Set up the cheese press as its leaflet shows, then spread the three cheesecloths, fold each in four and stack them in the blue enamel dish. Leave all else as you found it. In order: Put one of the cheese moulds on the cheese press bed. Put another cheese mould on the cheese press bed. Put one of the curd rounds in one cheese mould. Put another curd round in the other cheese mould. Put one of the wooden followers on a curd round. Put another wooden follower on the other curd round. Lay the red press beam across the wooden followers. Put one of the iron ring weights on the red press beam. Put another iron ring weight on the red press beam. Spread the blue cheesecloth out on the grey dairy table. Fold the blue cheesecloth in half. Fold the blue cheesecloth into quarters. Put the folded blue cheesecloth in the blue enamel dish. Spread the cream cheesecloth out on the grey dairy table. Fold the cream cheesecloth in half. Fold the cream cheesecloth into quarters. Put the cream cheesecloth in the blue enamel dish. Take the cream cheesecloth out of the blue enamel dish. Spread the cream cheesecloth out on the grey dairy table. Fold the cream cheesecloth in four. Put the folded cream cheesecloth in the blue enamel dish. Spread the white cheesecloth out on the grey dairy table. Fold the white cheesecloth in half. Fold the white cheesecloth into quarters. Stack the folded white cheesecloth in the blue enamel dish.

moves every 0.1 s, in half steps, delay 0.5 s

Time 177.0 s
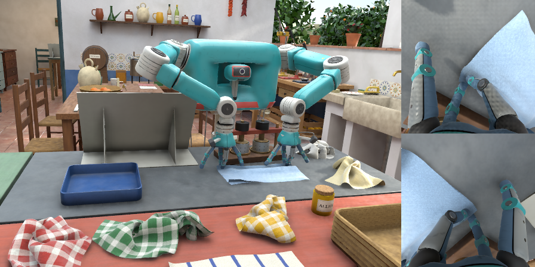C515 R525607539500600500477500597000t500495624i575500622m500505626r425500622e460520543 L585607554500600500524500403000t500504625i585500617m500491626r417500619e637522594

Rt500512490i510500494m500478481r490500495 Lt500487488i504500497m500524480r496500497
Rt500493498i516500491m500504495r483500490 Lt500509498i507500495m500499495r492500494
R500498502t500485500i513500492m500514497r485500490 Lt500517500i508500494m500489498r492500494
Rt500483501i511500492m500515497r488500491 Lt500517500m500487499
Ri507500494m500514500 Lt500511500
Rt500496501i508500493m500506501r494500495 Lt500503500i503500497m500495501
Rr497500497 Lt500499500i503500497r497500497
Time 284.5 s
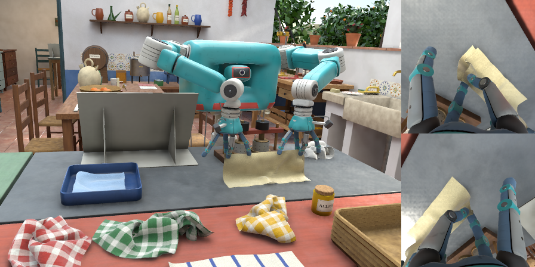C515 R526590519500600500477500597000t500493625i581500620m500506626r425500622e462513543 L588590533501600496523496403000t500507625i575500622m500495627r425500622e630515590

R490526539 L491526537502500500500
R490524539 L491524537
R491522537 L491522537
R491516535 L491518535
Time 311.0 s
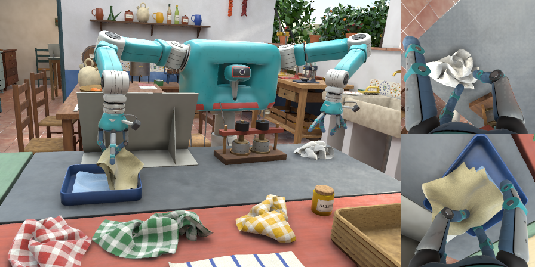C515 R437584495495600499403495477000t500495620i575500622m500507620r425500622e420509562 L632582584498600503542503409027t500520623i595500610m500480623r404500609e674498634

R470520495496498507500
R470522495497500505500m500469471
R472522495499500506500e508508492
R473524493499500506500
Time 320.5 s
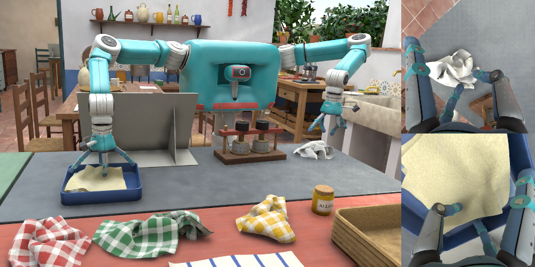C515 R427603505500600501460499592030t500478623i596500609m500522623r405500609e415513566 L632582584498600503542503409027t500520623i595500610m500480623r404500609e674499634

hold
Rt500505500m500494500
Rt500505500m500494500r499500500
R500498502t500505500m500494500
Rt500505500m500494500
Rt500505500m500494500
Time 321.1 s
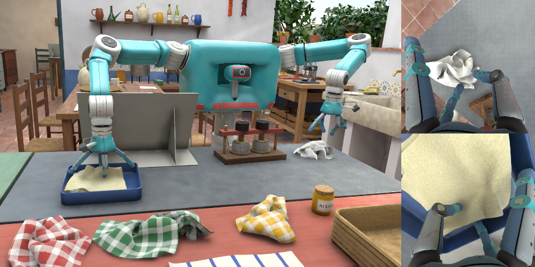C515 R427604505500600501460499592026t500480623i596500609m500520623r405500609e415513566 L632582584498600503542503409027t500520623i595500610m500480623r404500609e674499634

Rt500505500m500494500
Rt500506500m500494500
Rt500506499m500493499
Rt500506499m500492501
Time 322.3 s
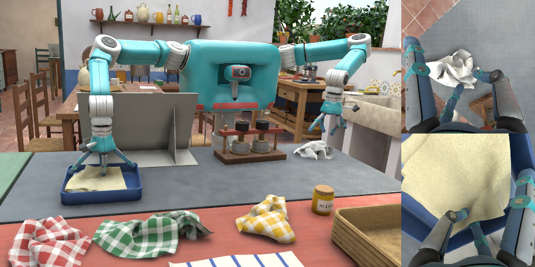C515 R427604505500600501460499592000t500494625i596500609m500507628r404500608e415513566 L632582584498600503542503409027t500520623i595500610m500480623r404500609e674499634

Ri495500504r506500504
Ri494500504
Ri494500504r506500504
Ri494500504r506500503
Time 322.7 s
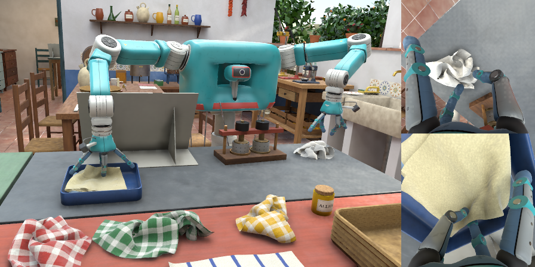C515 R427604505500600500460500592000t500493625i592500612m500505628r409500612e415513566 L632582584498600503542503409027t500520623i595500610m500480623r404500609e674499634

R500490500i494500503r506500503
R502482500i496500502r506500503
R504470499r505500502
R507462498i497500501r504500502
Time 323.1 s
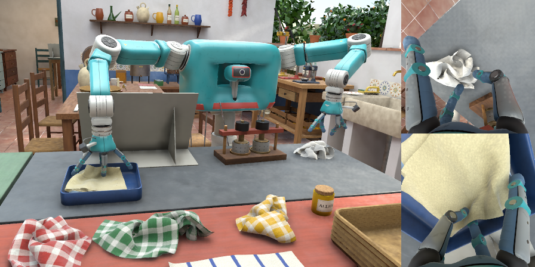C515 R427604505500600500460500592000t500493625i586500617m500505628r415500617e415513566 L632582584498600503542503409027t500520623i595500610m500480623r404500609e674499634

R511460497
R515460498i497500501
R517464498i498500501
R519468497
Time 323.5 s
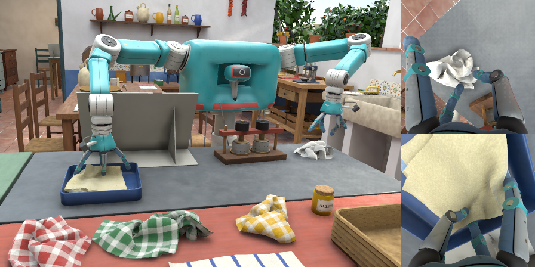C515 R427602505500600501460499592000t500493625i580500620m500505628r421500620e415511567 L632582584498600503542503409027t500520623i595500610m500480623r404500609e674499634

R517474498
R513480499
R506488499
R502494500
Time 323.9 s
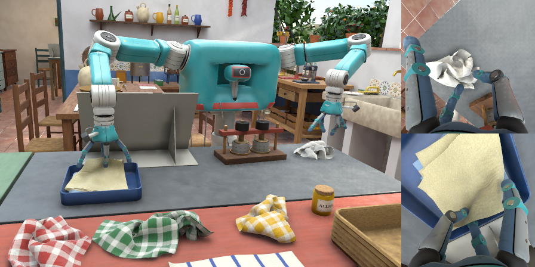C515 R430593504500600500460500592000t500493625i577500621m500505628r424500621e414508568 L632582584498600503542503409027t500520623i595500610m500480623r404500609e674499634

hold
hold
hold
R502484499
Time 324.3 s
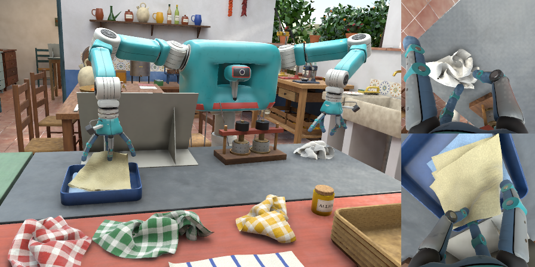C515 R433589504500600501460499592000t500493625i576500622m500505628r425500622e415507568 L632582584498600503542503409027t500520623i595500610m500480623r404500609e674499634

R507468496500502500500
R512452493
R514444493500502500500 L500498502
R515440491500502500500
R516440492500504500500
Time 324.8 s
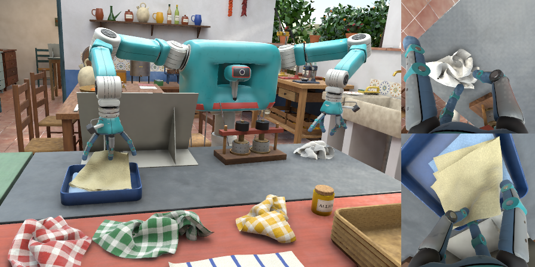C515 R433589504500600501460499592000t500493625i576500622m500505628r425500622e415506568 L632582584498600503542503409027t500520623i595500610m500480623r404500609e674499634

R524442494
R530444495500502500500
R537450499500502500500e512480493
R545456501500504500500e514478493
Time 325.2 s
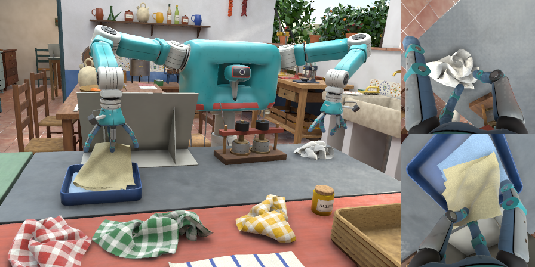C515 R436579502500600501461499592000t500493625i576500622m500505628r425500622e415503568 L632582584498600503542503409027t500520623i595500610m500480623r404500609e674499634

R550464504500504500500
R554470507500504500500
R555474509500504500500
R557478510
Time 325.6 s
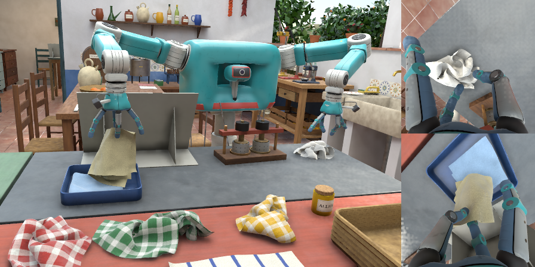C515 R441567500500600500463500593000t500493625i576500622m500505628r425500622e417499567 L632582584498600503542503409027t500520623i595500610m500480623r404500609e674499634

R557482512500504500500
R559486512
R559490512500502500500
R559494512500502500500
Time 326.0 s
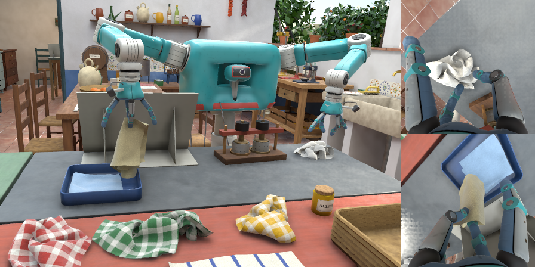C515 R452560501500600500466500594000t500493625i576500622m500505628r425500622e420496565 L632582584498600503542503409027t500520623i595500610m500480623r404500609e674499634

R558498514500504500500
R560500517
R560504517500502498500
R558506514500504498500
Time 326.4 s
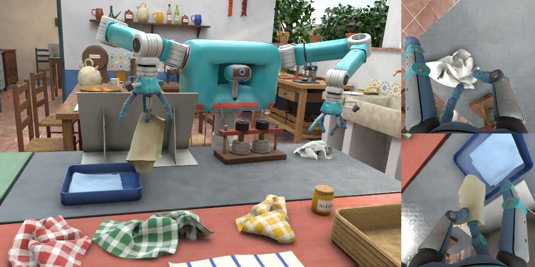C515 R465557503500600500468500595000t500493625i576500622m500505628r425500622e424495561 L632582584498600503542503409027t500520623i595500610m500480623r404500609e674499634

R558506516
R558506516498502500500e531494483
R554504515498502500500e531496483
R548502514500502500500e529500484
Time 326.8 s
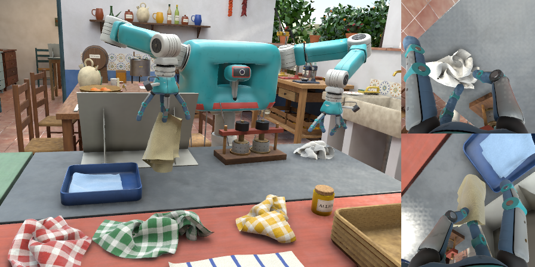C515 R478557506500600501470499595000t500493625i576500622m500505628r425500622e429496558 L632582584498600503542503409027t500520623i595500610m500480623r404500609e674499634

R536504511500502500500
R525502508500502500500
R513498505
hold
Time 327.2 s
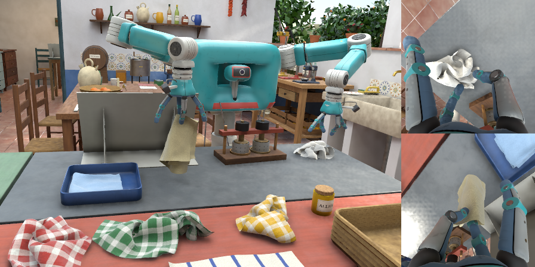C515 R491559509500600500472500596000t500493625i576500622m500505628r425500622e435495554 L632582584498600503542503409027t500520623i595500610m500480623r404500609e674498634

hold
hold
hold
hold
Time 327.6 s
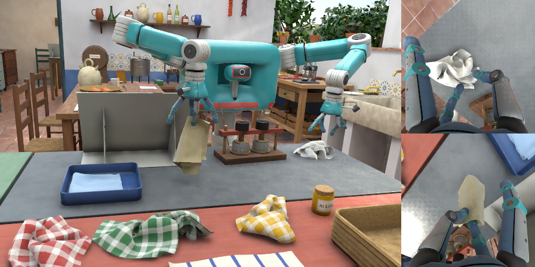C515 R498560511500600500473499596000t500493625i576500622m500505628r425500622e439496552 L632582584498600503542503409027t500520623i595500610m500480623r404500609e674498634

hold
hold
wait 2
R513498499498500500500
R530498497
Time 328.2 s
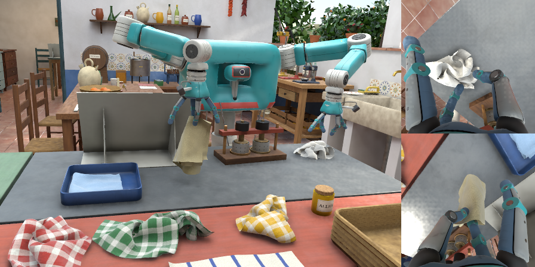C515 R498560511500600500473500596000t500493625i576500622m500505628r425500622e439496552 L632582584498600503542503409027t500520623i595500610m500480623r404500609e674498634

R547498493496500499500
R558500492
R560500492497500497500
R560498492495500497500
R562498492495500497500
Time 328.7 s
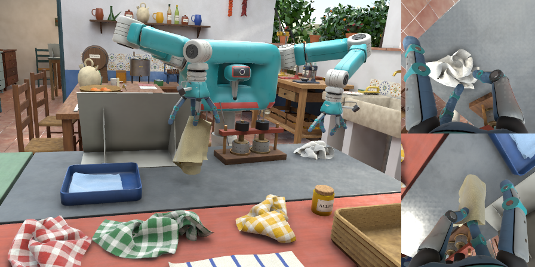C515 R500560511500600500473500596000t500493625i576500622m500505628r425500622e441496551 L632582584498600503542503409027t500520623i595500610m500480623r404500609e674498634

R562500492497500497500
R562500491497500497500
R560500492494500499500
R559502494494500499500
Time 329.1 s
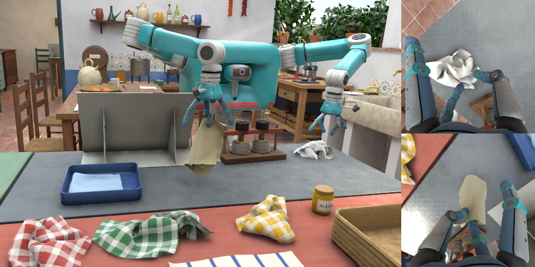C515 R512561508501600498473503596000t500493625i576500622m500505628r425500622e451497547 L632582584498600503542503409027t500520623i595500610m500480623r404500609e674498634

R561502494495500497500
R562502492495502495500
R561502494493502494500
R561504496493502494500
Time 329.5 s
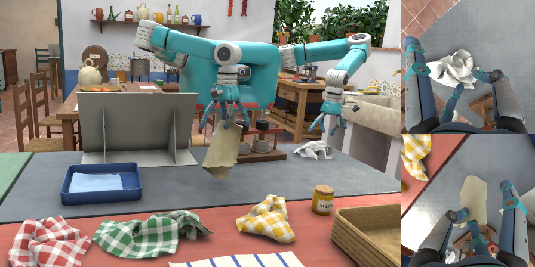C515 R526561506503600495473506596000t500493625i576500622m500505628r425500622e463499544 L632582584498600503542503409027t500520623i595500610m500480623r404500609e674498634

R561504496493502494500
R561506496494502492500
R560506498494500492500
R558510500492502492500
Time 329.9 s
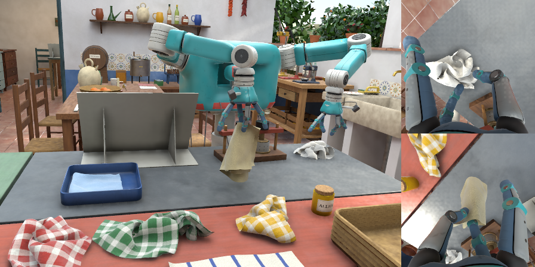C515 R539562504506599491475510596000t500493625i576500622m500505628r425500622e474501543 L632582584498600503542503409027t500520623i595500610m500480623r404500609e674498634

R557512502492502492500
R553520511497502497500
R544530521502502500500
R528538529505500503500
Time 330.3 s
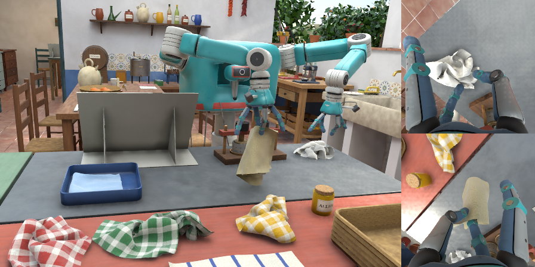C515 R552564503510599487476515596000t500493625i576500622m500505628r425500622e484504544 L632582584498600503542503409027t500520623i595500610m500480623r404500609e674498634

R512542536509500506500
R502544542509500506500
R500544543509500506500
R497542545508500508500
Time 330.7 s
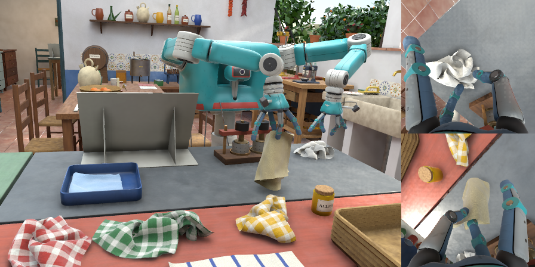C515 R564568504513598483478519596000t500493625i576500622m500505627r425500622e494507546 L632582584498600503542503409027t500520623i595500610m500480623r404500609e674498634

R493540546509500506500
R490538547507500506500e496510499
R490538547505500505500e498508500
R490538547505500503500
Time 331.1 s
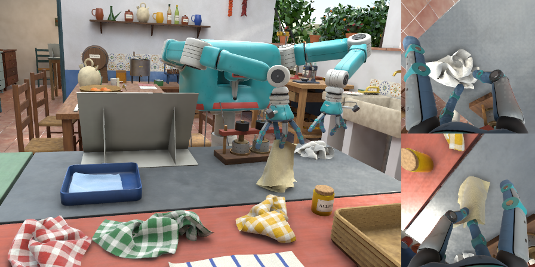C515 R567578512509599489478513597000t500493625i576500622m500505628r425500622e497512546 L632582584498600503542503409027t500520623i595500610m500480623r404500609e674498634

R490538547507500504500
R488536549507500506500
R490534549505500505500
R490534551
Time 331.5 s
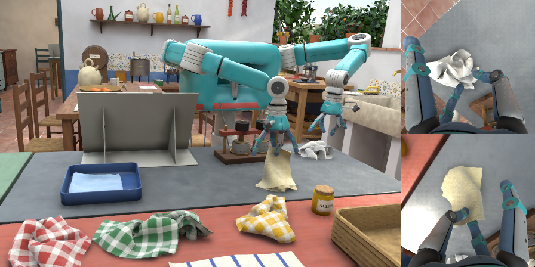C515 R566587521504600495477506597000t500493625i576500622m500505628r425500622e497515546 L632583584498600503542503409027t500520623i595500610m500480623r404500609e674499634

R489534553502500500500
R488528549
R489522543
R491516535
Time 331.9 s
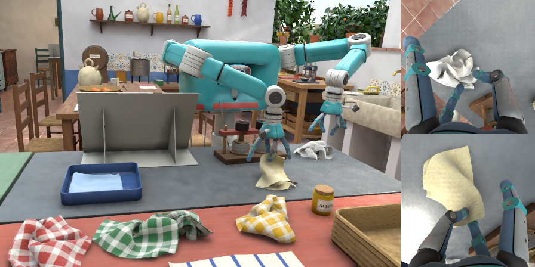C515 R564596531500600499477501597000t500493625i576500622m500505628r425500622e497519546 L632582584498600503542503409027t500520623i595500610m500480623r404500609e674499634

R492512525
R495506513
hold
hold
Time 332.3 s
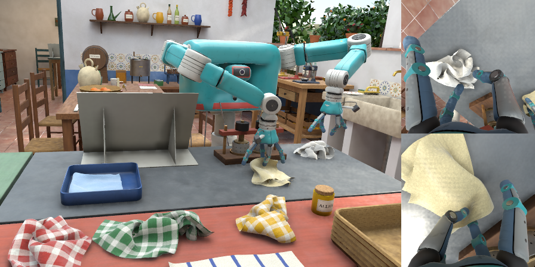C515 R562603542500600500477500597000t500493625i576500622m500505628r425500622e495521546 L632582584498600503542503409027t500520623i595500610m500480623r404500609e674499634

hold
hold
Rt500529475i502500499m500454458r498500499
Rt500514488i510500495m500472479r491500496
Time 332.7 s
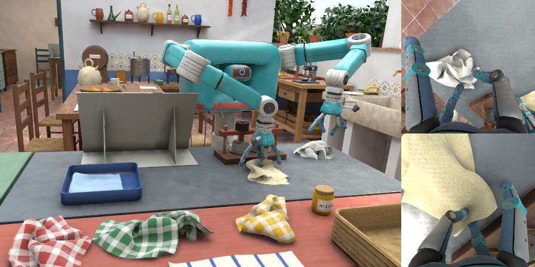C515 R561606546500600500477500597000t500493625i576500622m500505628r425500622e495521546 L632582584498600503542503409027t500520623i595500610m500480623r404500609e674499634

Rt500494496i515500491m500497492r484500491
Rt500486499i517500488m500518497r485500491
Rt500485500i513500491m500521497r487500490
Rt500488501m500520498
Rt500496500m500508499
Rt500501500m500501500
Rt500504499m500494499
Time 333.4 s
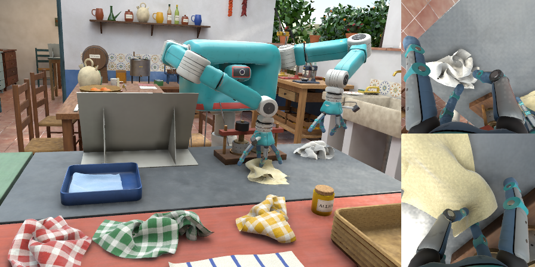C515 R560606546500600500477500597000t500491622i586500616m500505625r414500616e495522546 L632582584498600503542503409027t500520623i595500610m500480623r404500609e674499634

Rt500511495i496500503m500483493r503500502
Rt500517491i495500504m500475486r504500504
Rt500513493i495500504m500481489r505500504
Rt500491505i503500498m500512506r498500498
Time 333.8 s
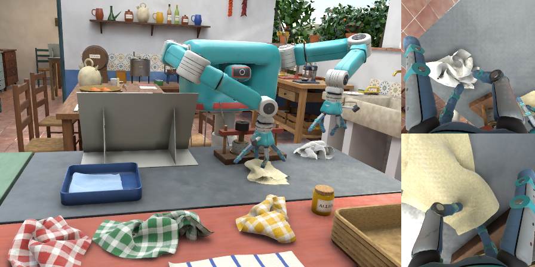C515 R560606546500600500477500597031t500478623i596500609m500523622r405500609e495522546 L632582584498600503542503409027t500520623i595500610m500480623r404500609e674499634

Rt500486507m500519510r497500497
R500496502t500486507m500520510
R500488502t500495502m500508503
R500476502t500501500m500501500
